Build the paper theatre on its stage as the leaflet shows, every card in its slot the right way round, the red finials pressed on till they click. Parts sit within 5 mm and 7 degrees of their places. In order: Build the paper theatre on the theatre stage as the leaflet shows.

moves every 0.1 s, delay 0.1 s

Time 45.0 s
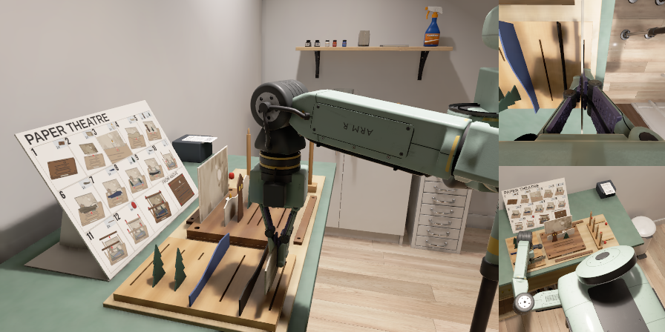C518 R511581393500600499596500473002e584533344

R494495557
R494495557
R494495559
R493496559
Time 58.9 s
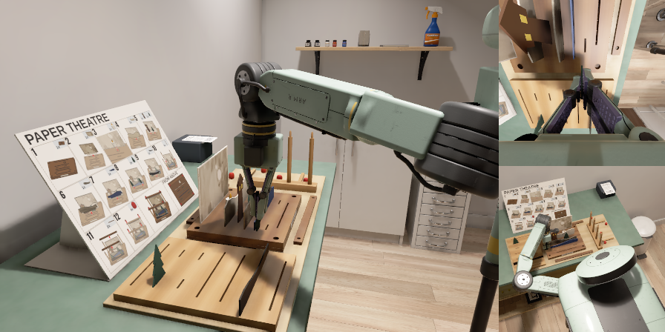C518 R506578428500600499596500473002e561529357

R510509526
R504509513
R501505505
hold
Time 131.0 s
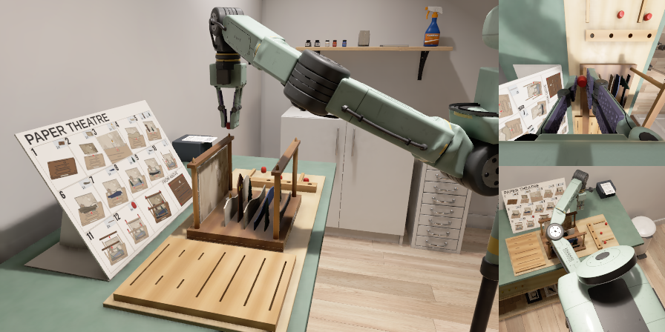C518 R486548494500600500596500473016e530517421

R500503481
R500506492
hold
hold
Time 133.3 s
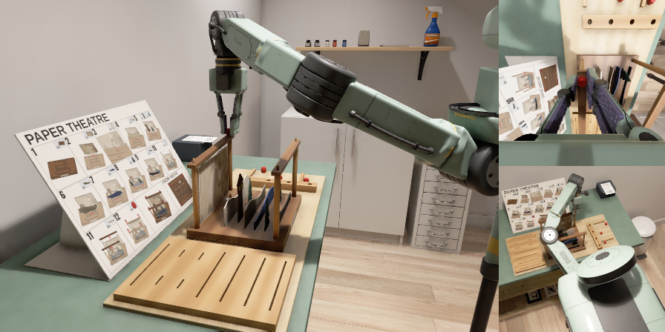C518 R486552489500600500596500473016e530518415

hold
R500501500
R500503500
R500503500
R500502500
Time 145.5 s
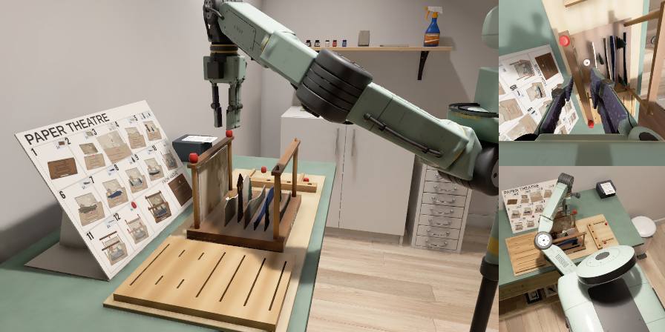C518 R487544478500600500585500447030e532517409

R520514550500509500500
R518522547500509500500
R517530544500508499500
R516533541501508499500
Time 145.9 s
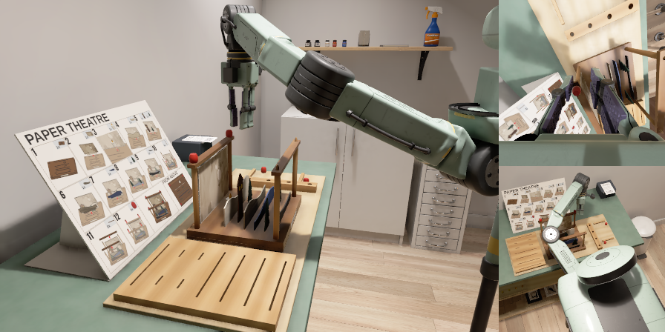C518 R495551499500600499577500436030e529520422

R517535541501508500500
R517535541501508500500
R516535542501508500500
R516536542500508500500
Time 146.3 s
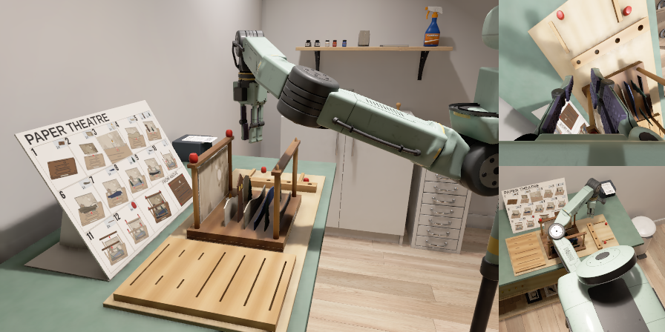C518 R502566516501600500569499428030e526527434

R516535540500507501500
R517535541501507501500
R515533537501507500500
R513529532501506500500
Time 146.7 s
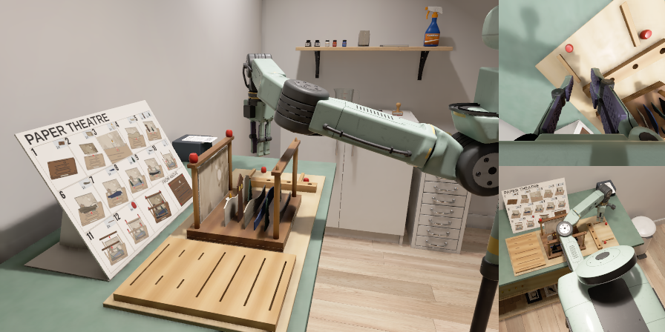C518 R508580533500600500561500421030e526534448

R508524523501504500500
R504517512500502500500
R501510504500501500500
hold
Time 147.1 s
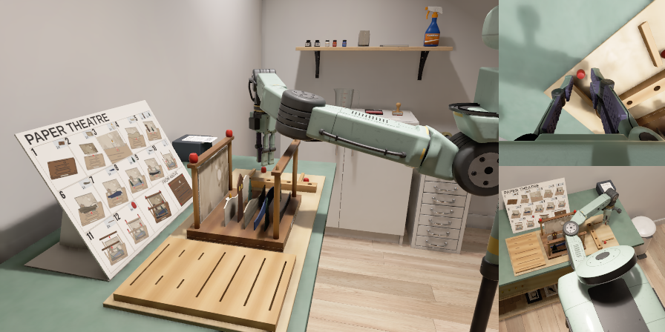C518 R511589542501600499557499418030e527538454

R500499500
hold
hold
hold
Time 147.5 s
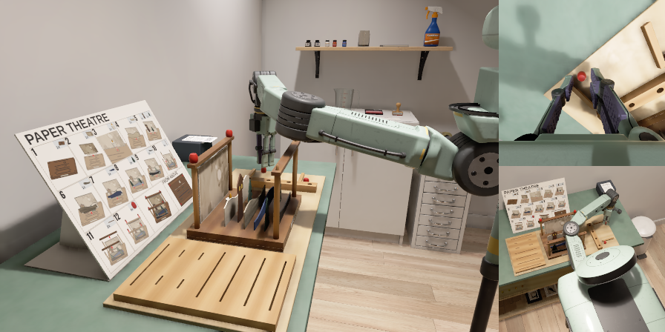C518 R511590542500600500557499418030e527538453

R499507500
R499514499
R499515499501501500500
R500512500
R500506500500500500500
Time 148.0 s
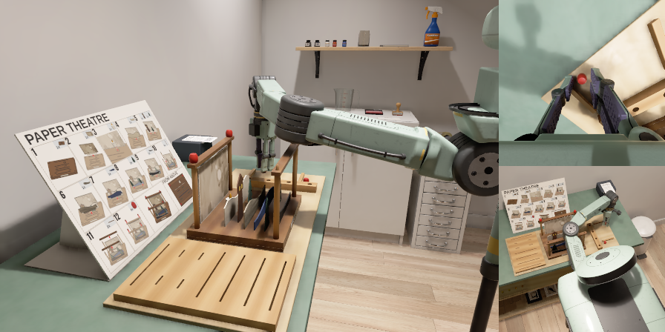C518 R511594542500600501556500417030e526540452

hold
hold
hold
R500500500500500500480
hold
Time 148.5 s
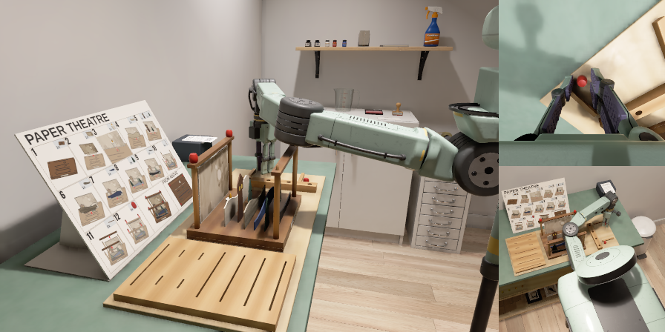C518 R511595542500600500557500418030e526541453

hold
hold
hold
hold
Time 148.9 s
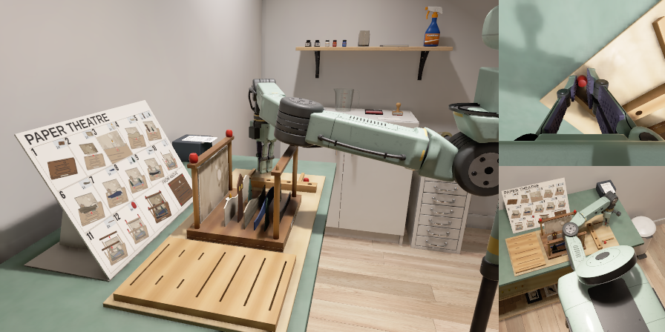C518 R511595542500600500557500418016e526541453

R500494500
R500483499
R502472493
R505468483
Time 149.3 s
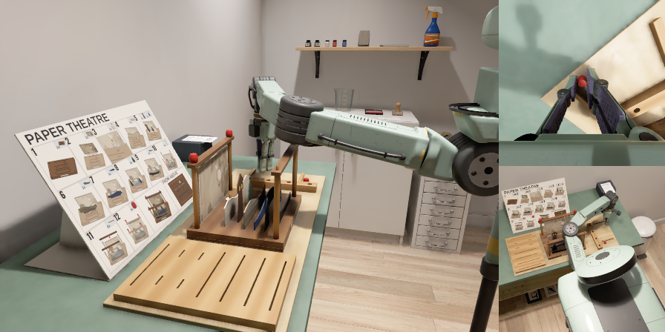C518 R511591541500600500557500418016e526538452

R507466471
R510467461
R511468455
R512469454
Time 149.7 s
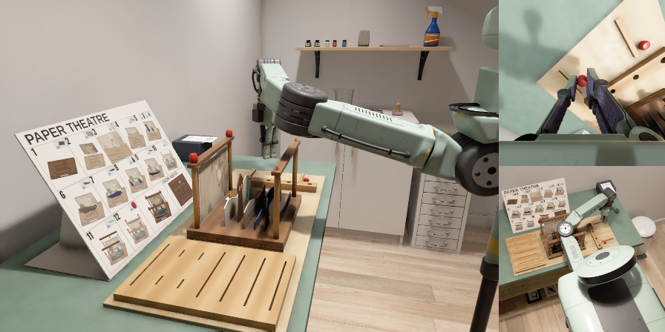C518 R514577528499600501557501418016e525530437

R512469453
R511469453
R511469453
R511469454
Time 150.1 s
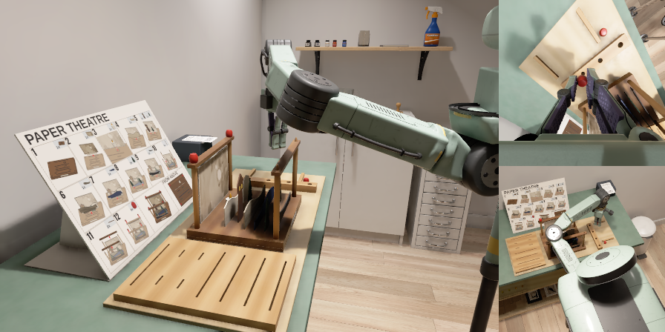C518 R519564509499600501557501418016e527524419

R512469454
R512468453
R511472455
R510478459
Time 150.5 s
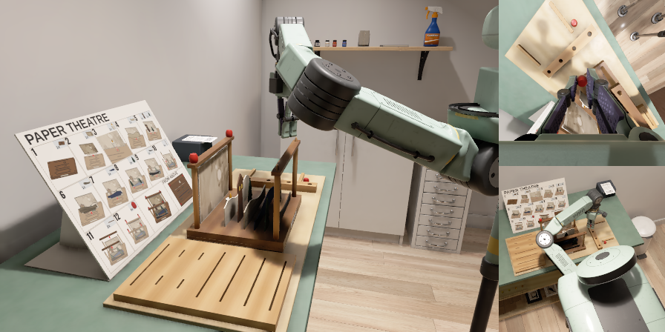C518 R525551490499600501557501418016e532519403

R508488467
R506500478
R503506488
R501504495
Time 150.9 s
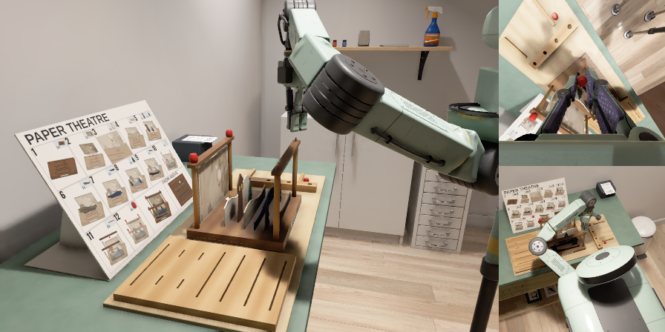C518 R528548478500600500557500418016e535520394

R500501499
hold
hold
R500504500
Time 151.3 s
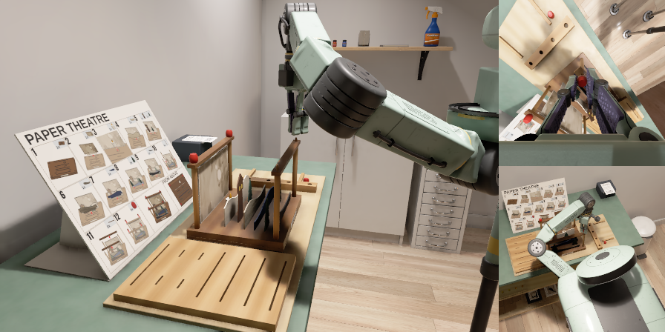C518 R528549478500600500556500417016e535520394

R500508500
R500510500
R500509500
R500508500
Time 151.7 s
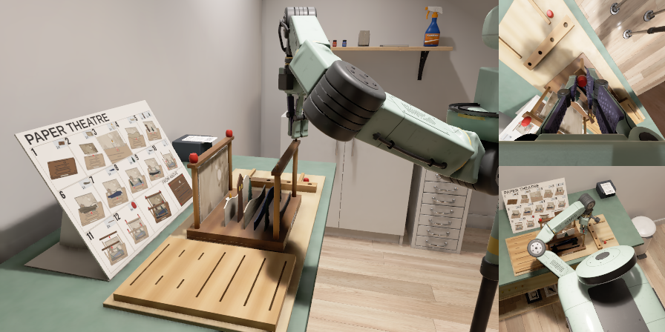C518 R528552478500600500557500417016e535522393

R500507500
hold
hold
hold
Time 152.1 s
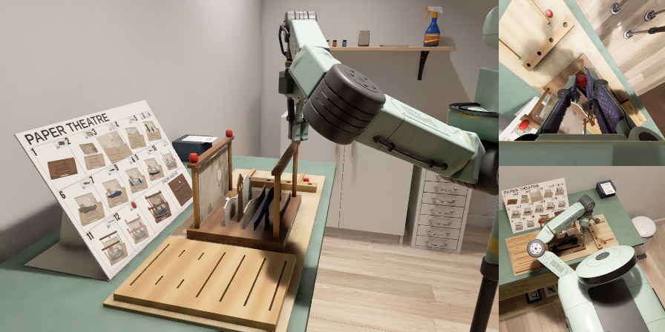C518 R528553478500600500556500417016e535523393

R500502500
R500500500
R499498500
R499496500
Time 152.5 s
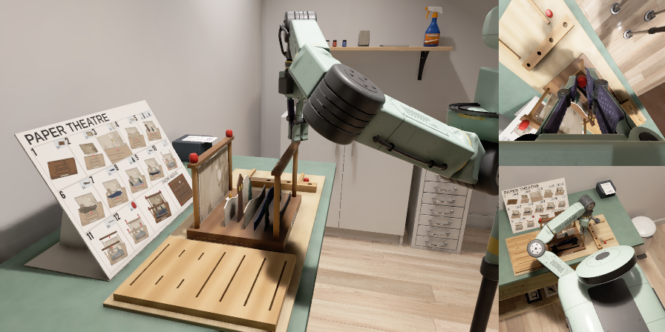C518 R528553478500600500557500417016e535522393

hold
hold
hold
R500501500
R501502500
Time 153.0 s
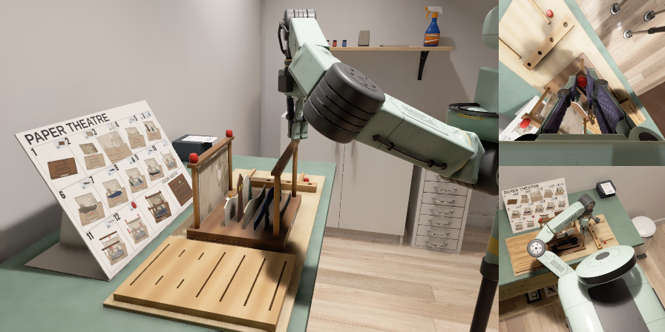C518 R528552478500600500556500417016e535522393

R500503500
R500503500
hold
hold
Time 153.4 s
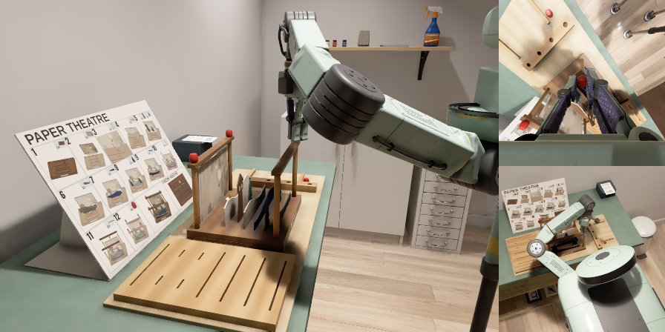C518 R528553478500600500556500417016e535522393

hold
R500500500500500500527
hold
hold
hold
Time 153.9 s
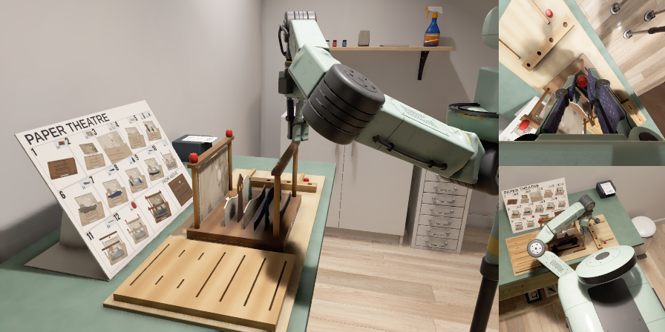C518 R528553478500600500556500417028e535522393

hold
hold
hold
hold
R500495500
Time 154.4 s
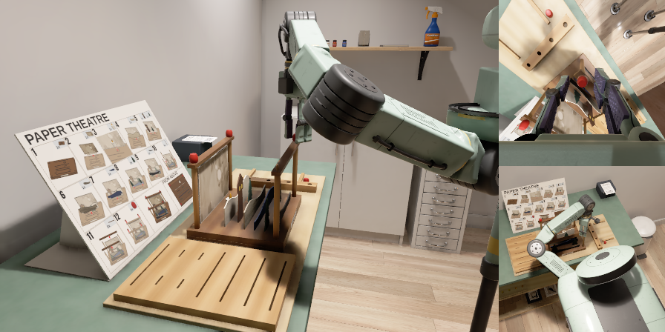C518 R528553478500600500556500417043e535522393

R500487500500499500500
R501482501500497500500
R502484504500494500500
R503489508500490500500
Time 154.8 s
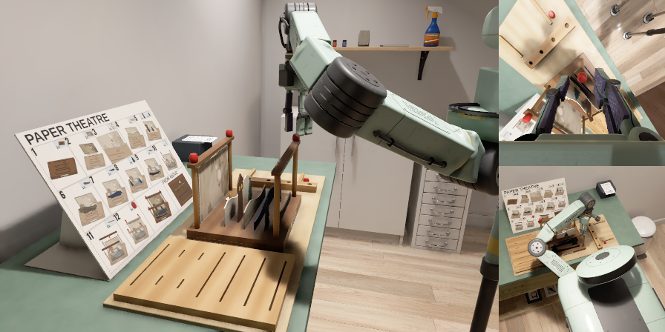C518 R528547479500600500560500420043e536519395

R504494511500485500500
R505498513500482500500
R506502513500480500500
R506508513500480500500
